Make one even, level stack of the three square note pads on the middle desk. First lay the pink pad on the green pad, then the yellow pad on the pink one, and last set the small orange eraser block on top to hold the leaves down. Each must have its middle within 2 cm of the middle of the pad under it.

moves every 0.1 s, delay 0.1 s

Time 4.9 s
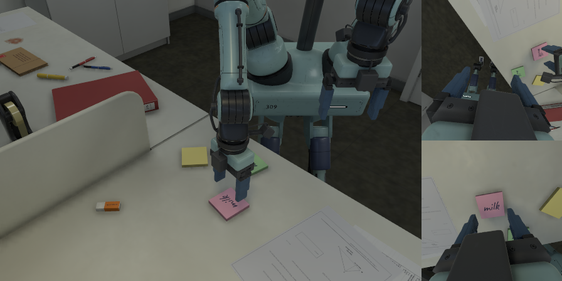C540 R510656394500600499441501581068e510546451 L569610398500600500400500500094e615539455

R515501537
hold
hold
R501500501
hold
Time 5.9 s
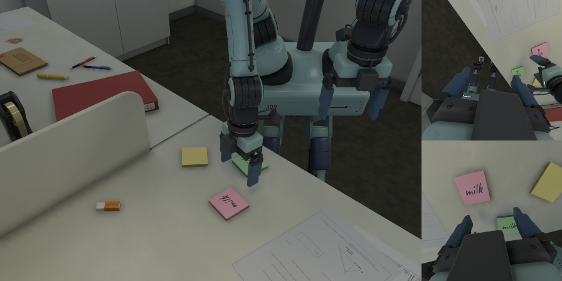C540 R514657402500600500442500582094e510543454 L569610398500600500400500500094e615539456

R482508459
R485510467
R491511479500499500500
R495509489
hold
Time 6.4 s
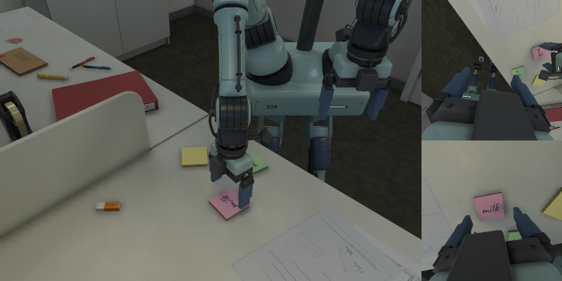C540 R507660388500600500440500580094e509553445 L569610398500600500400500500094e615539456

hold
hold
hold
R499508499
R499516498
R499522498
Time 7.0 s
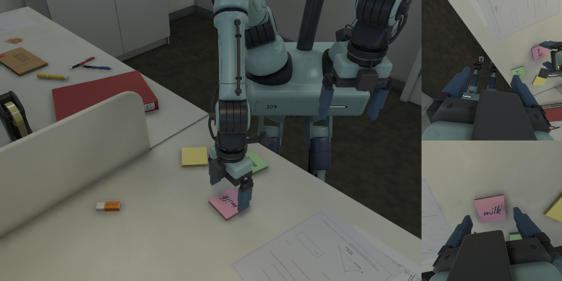C540 R507662388500600500440500580094e509553444 L569610398500600500400500500094e615539456

R500522499
R500517500
R500512500
hold
R500503500
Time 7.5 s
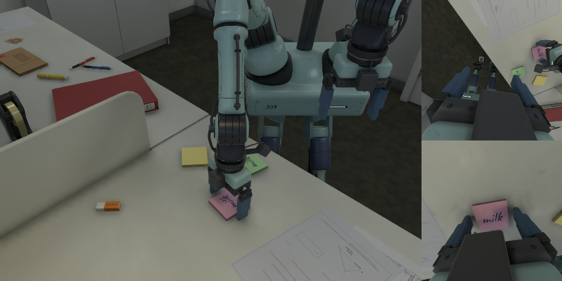C540 R507669388500600500440500580094e509558441 L569610398500600500400500500094e615539456

hold
hold
R500500500500500500471
R500500500
hold
hold
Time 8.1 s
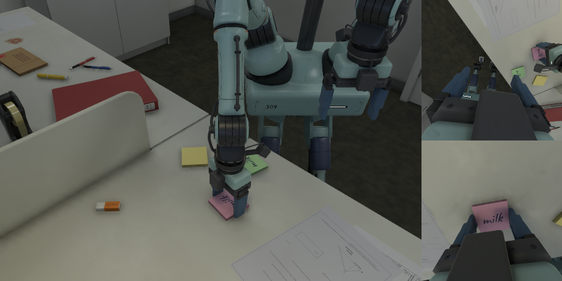C540 R507669388500600500440500580071e509558441 L569610398500600500400500500094e615539456

R500499500
R500492500
R501483501
R504472508500501500500
R508465518500502500500
R515468533500503500500
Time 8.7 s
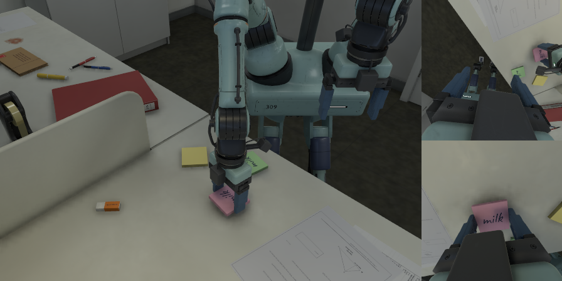C540 R508663389500600500441500580071e509553444 L569610398500600500400500500094e615539456

R520476546500503500500
R524487555500503500500
R525494559501503500500
R525499559501504500500
R524503556501504500500
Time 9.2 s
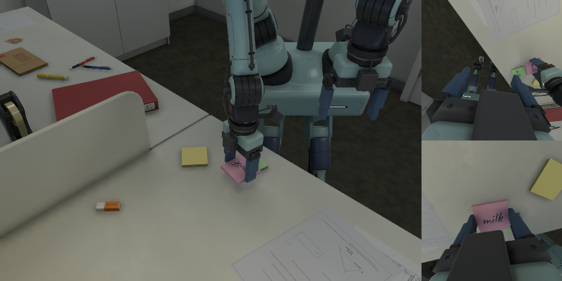C540 R516656407500600500444500583071e510542455 L569610398500600500400500500094e615539455

R521508547
R516511536500502500500
R509511522
R505509511
hold
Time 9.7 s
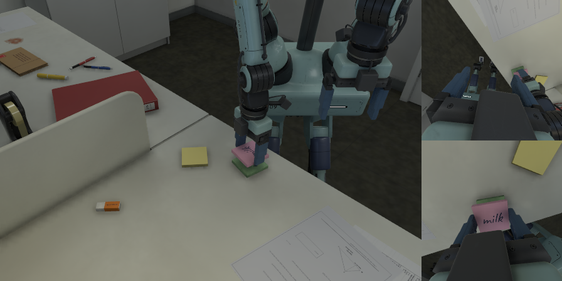C540 R523660423500600500447500585071e512538462 L569610398500600500400500500094e615539455

hold
hold
hold
R500507499
R500513499
R500517499
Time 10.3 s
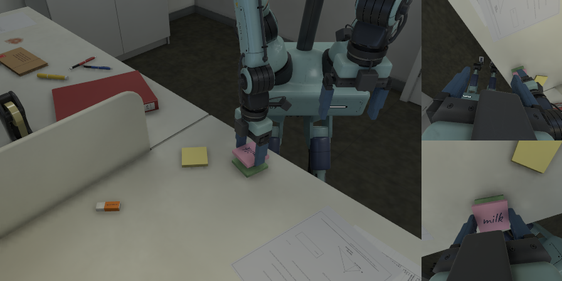C540 R523661423500600500447500585071e513538461 L569610398500600500400500500094e615539456

R500516499
R500512500
R500509500500501499523
hold
hold
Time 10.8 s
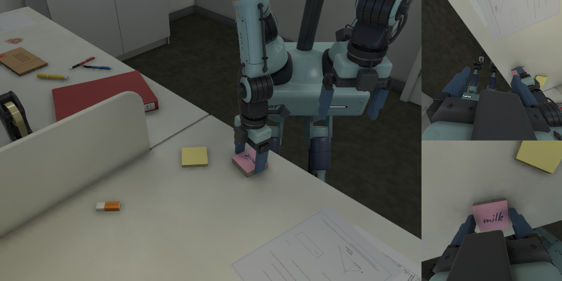C540 R523667423500600500447500585093e515541456 L569610398500600500400500500094e615539456

R501501500500500500500
hold
hold
R500500500
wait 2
R500490500
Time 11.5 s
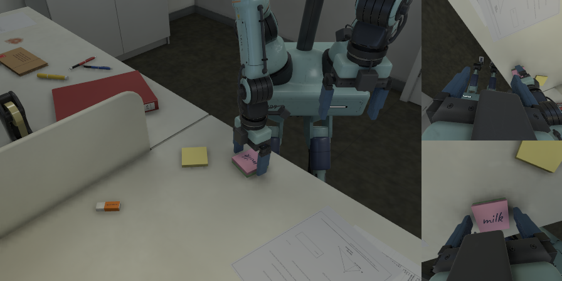C540 R523667423500600500447500585094e515541455 L569610398500600500400500500094e615539456

R498481500
R488473502500505500500
R475472505500510500500
R459478508500515500500
R448486510500518500500
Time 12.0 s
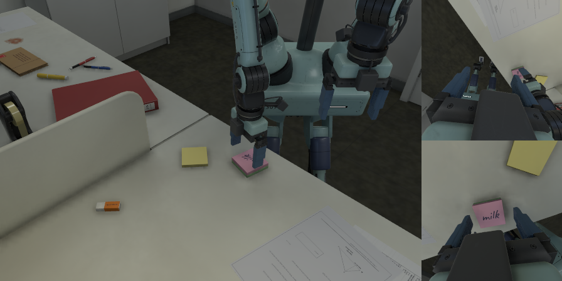C540 R519659424500600500452500588094e512538462 L569610398500600500400500500094e615539456

R441493511500520500500
R438497511500521500500
R439501511500521500500
R442504510500521501500
R451508509500518501500
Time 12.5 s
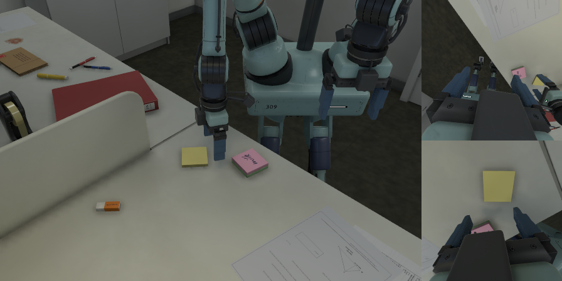C540 R496657428501600500477500597094e503536470 L569610398500600500400500500094e615539456

R463511506500514501500
R477511504
R489509502500504500500
R496505501
hold
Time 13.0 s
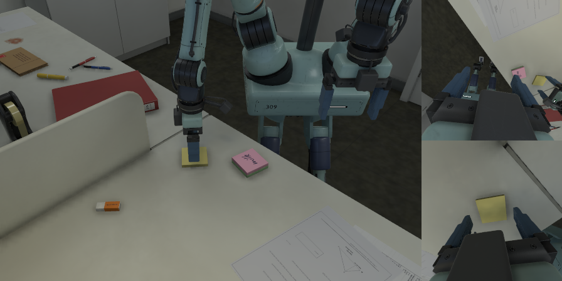C540 R484661430500600500493500600094e500539468 L569610398500600500400500500094e615539456

hold
hold
R501509501501501500500
R501517501
R501523501
R500522500
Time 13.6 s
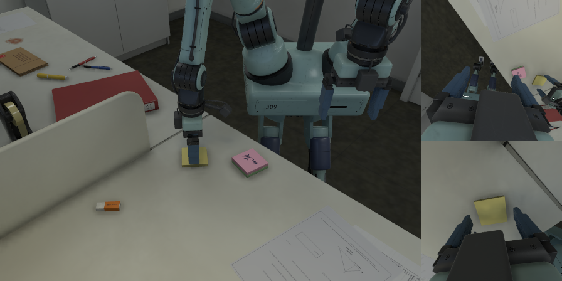C540 R485665430500600501494499600094e499541464 L569610398500600500400500500094e615539456

R500517500
R500512500
hold
R500503500
hold
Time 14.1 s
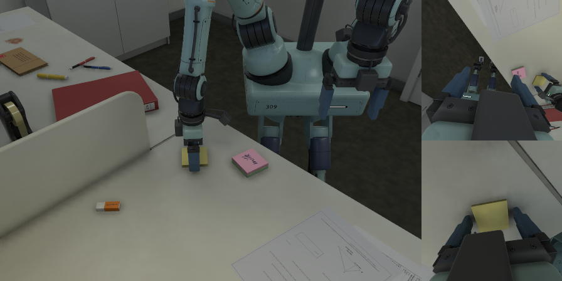C540 R485670430500600501494499600094e499544460 L569610398500600500400500500094e615539456

hold
R500500500500500500471
hold
hold
hold
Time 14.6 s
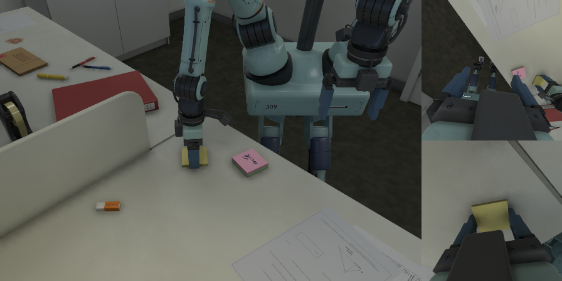C540 R485670430500600501494499600071e499544460 L569610398500600500400500500094e615539456

R500499500
R500492500
R501483500
R507470499500495500500
R517461498500490500500
R533462494500485500500
R548469492500482500500
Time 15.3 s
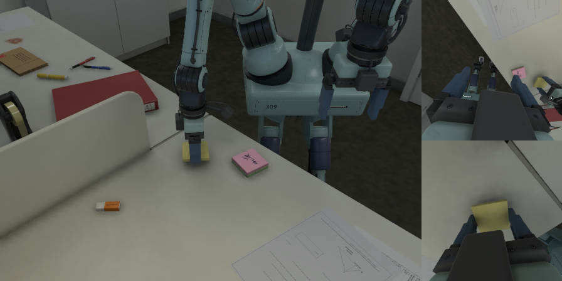C540 R487661430500600500488500599071e501538469 L569610398500600500400500500094e615539455

R559482489500480500500
R565491489500479500500
R566498488500478500500
R563503489500479500500
R553508491500482500500
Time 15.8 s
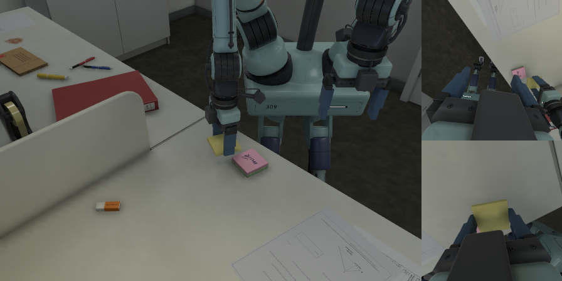C540 R510654426500600500462500592071e507535469 L569610398500600500400500500094e615539455

R540512493500486500500
R525511496500491499500
R512509498
hold
hold
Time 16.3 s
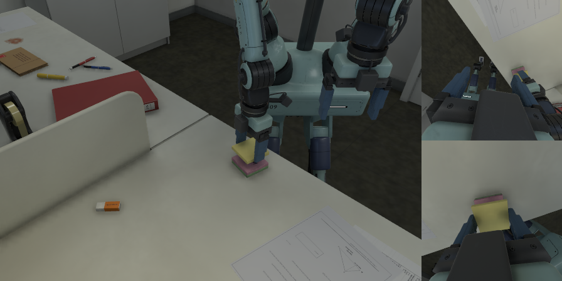C540 R523658423500600500448500585071e512537463 L569610398500600500400500500094e615539456

hold
hold
R500507500
R500513499
R500517499
R500516499
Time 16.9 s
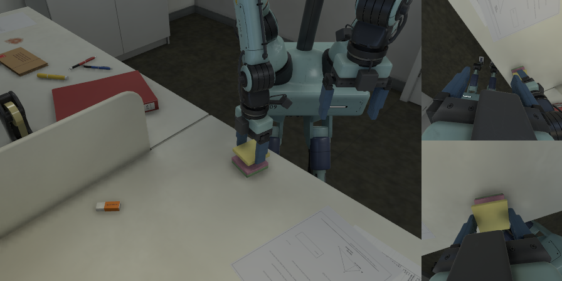C540 R523661423500600500447500585071e513538460 L569610398500600500400500500094e615539456

R500512500
R500509500500500500523
hold
hold
hold
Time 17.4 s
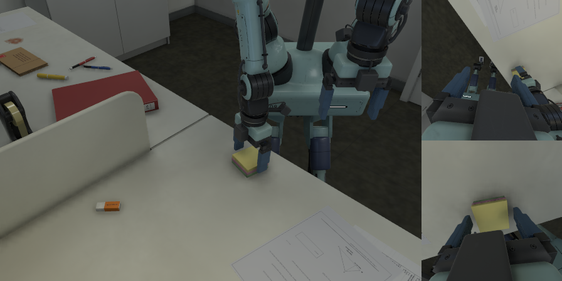C540 R523665423500600501447500585094e514540457 L569610398500600500400500500094e615539456

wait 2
R500491500
R498482499
R485476493500502500500
R468477487500505500460
R449483479500509500460
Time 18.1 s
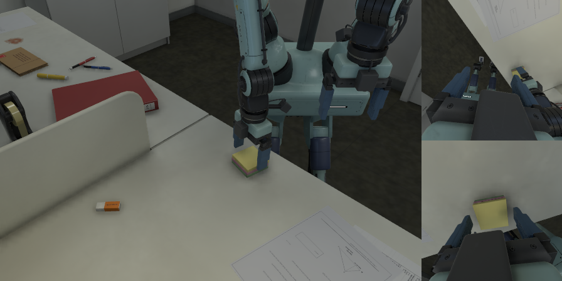C540 R521660422500600500448500586094e511538462 L569610398500600500400500500094e615539456

R437490474500511500460
R431495471500512500487
R429498471500512500500
R429500471500512501500
R429500471500511501500
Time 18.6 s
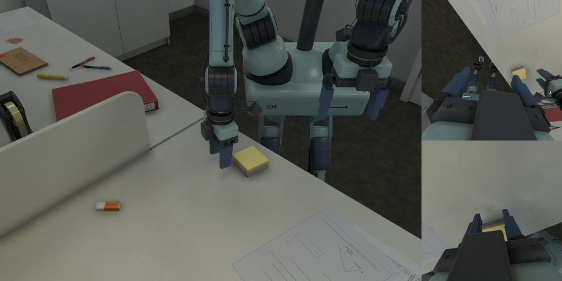C540 R500656413501600500460500592049e505540461 L569610398500600500400500500094e615539456

R429500470500511501500
R429500470499512500500
R429500470499512500500
R429500470499512500500
R428500470500512501500
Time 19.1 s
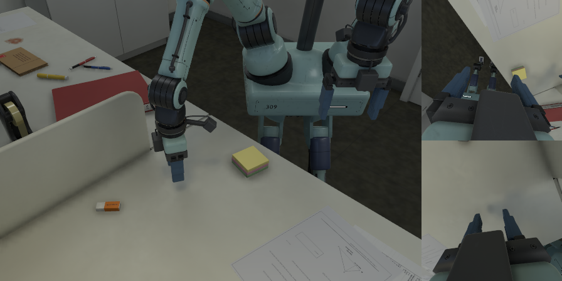C540 R469656401500600500476500597049e496553452 L569610398500600500400500500094e615539456

R429501470500512501500
R431502471500511501500
R435503472499511501500
R446507477499509500500
R458511481499508500500
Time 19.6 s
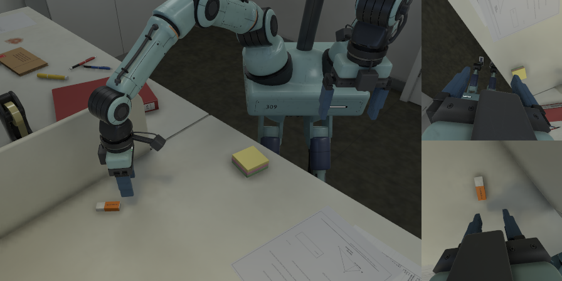C540 R444657391500600501491499600049e488569444 L569610398500600500400500500094e615539456

R473511488
R486509494
R494504497499501501500
R499502499
hold
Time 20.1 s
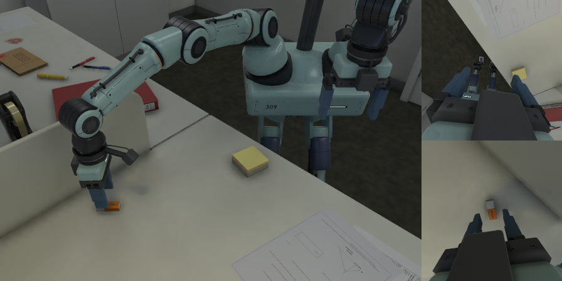C540 R433661386500600500498500600049e481587441 L569610398500600500400500500094e615539456

hold
hold
R500508500
R500516500500499500500
R500522500
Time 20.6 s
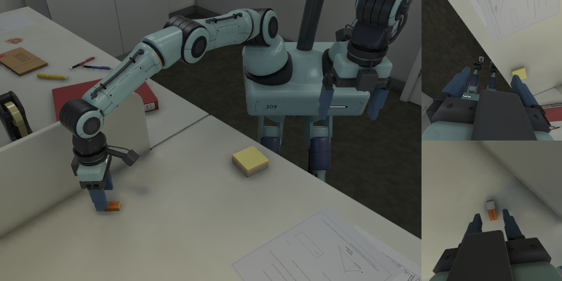C540 R433661386500600500498500600049e482586441 L569610398500600500400500500094e615539456

R500522500
R500516500
R501512500
hold
R500503500
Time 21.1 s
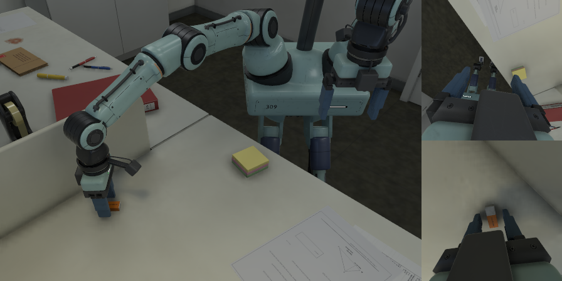C540 R433669386500600500497500600049e481591440 L569610398500600500400500500094e615539456

hold
hold
hold
R500500500500500500465
hold
hold
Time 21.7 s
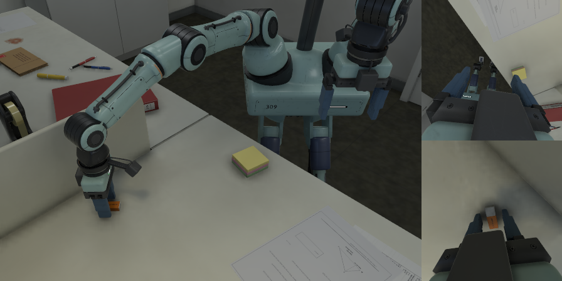C540 R433669386500600500497500600032e481591440 L569610398500600500400500500094e615539456

hold
R500499500
R500492500
R501482500
R506468502500498500500
R513458505500497500500
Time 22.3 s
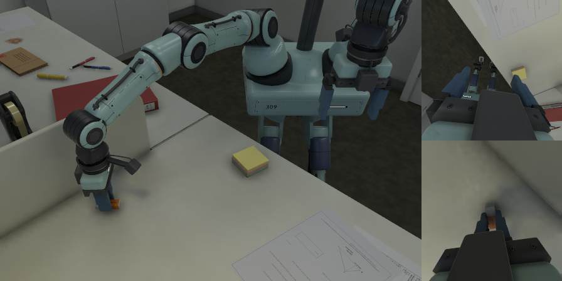C540 R434665386500600500497500600020e481588441 L569610398500600500400500500094e615539456

R528457512500495500500
R544463518500494500500
R557475525501493500500e526427524
R564485528501493500500
R567494529501493499500
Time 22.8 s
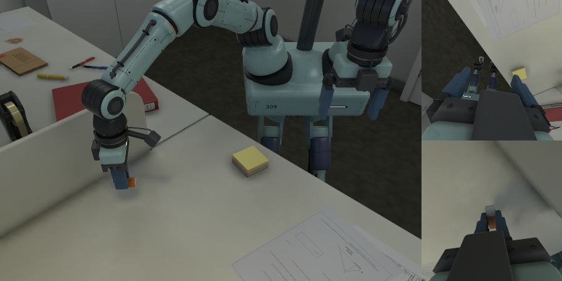C540 R449652392499600500489500599020e490562448 L569610398500600500400500500094e615539455

R568498530500493499500
R568500530500493499500
R568500530500494500500
R568500530501494500500
R568500529501494500500
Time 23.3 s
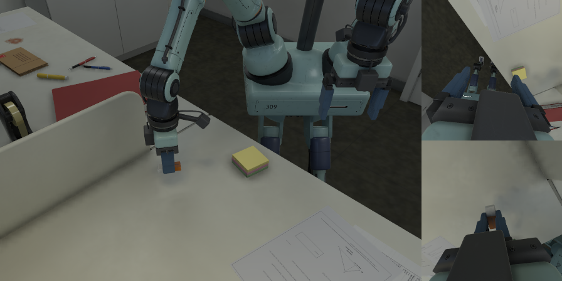C540 R473651402499600499481501598020e497548456 L569610398500600500400500500094e615539455

R568500529501493499500
R567500529501493499500
R567500529500493499500
R567501529500493500500
R566502528500493500500
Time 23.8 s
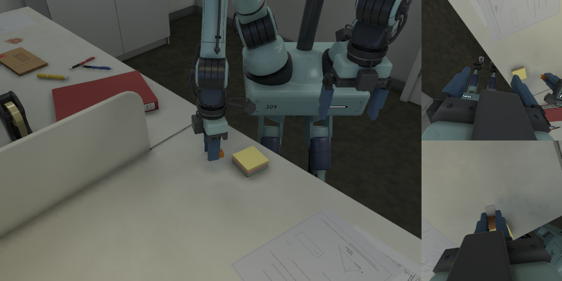C540 R500651413500600500472500596020e504539464 L569610398500600500400500500094e615539455

R562504527500493500500
R552508522
R539511517500496499500
R524511510
R512509506
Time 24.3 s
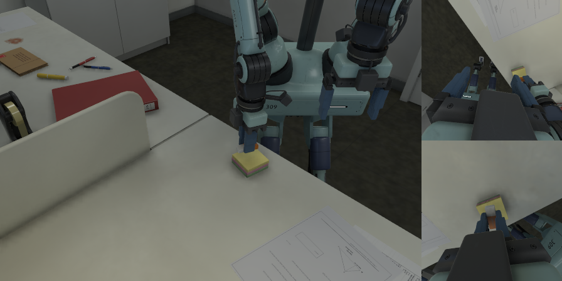C540 R522654423500600500465500594020e510535466 L569610398500600500400500500094e615539455

hold
hold
hold
hold
R500507499
R500513499
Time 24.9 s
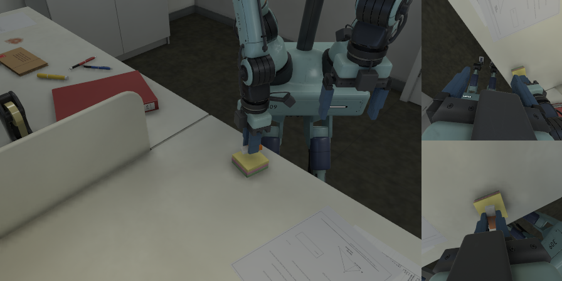C540 R523656423500600500464500593020e511536465 L569610398500600500400500500094e615539455

R500517499
R500517499
R500513499
R500509500
hold
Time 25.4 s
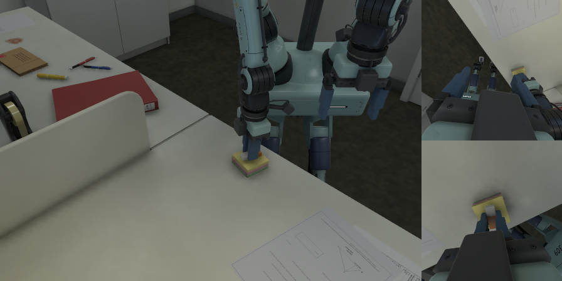C540 R523661423500600500464500593020e512538461 L569610398500600500400500500094e615539455

hold
hold
hold
R500500500500499500515
hold
hold
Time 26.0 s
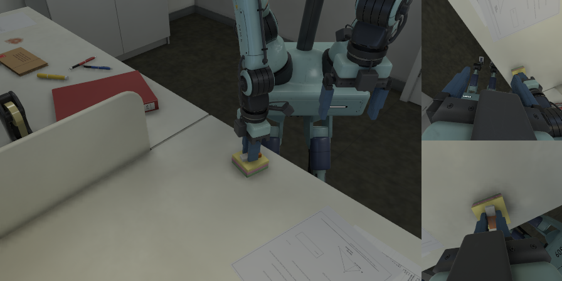C540 R523662423500600500464500593035e513539460 L569610398500600500400500500094e615539455

hold
R500495500
R500486500
R501471501500500500540
R501455503500500500540
R501445508500500500540
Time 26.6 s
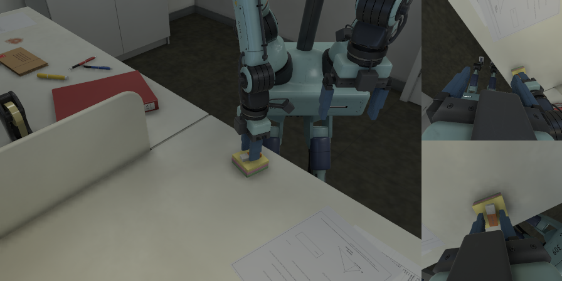C540 R523659423500600500463500593046e512537463 L569610398500600500400500500094e615539455

R501444514500500500519
R501454517
R501468517
R501481512
hold
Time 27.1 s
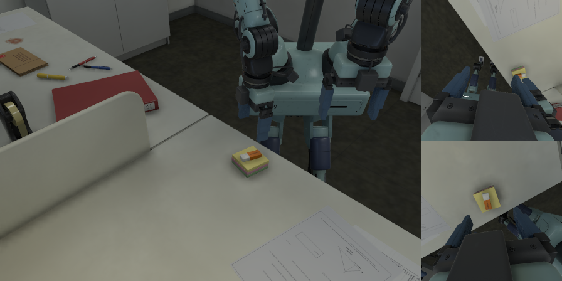C540 R524639428500600499463501593094e504531483 L569610398500600500400500500094e615539455

hold
R500499501
hold
hold
hold
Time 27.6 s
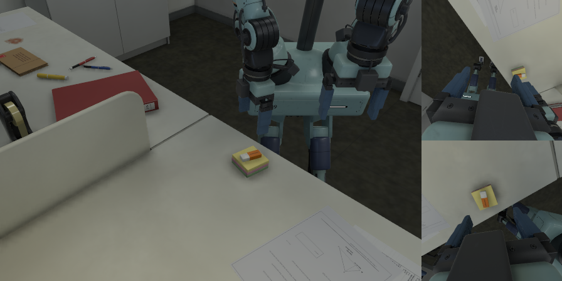C540 R524637429500600500463500593094e504531484 L569610398500600500400500500094e615539455

hold
hold
hold
hold
hold
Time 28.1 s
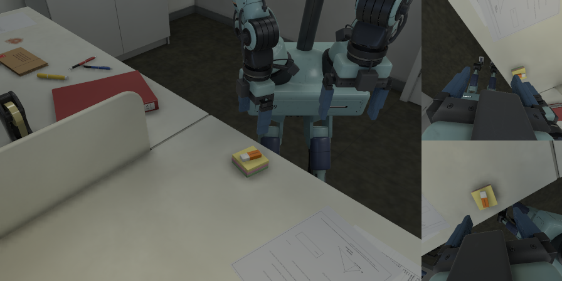C540 R524637429500600500463500593094e504531484 L569610398500600500400500500094e615539455

done
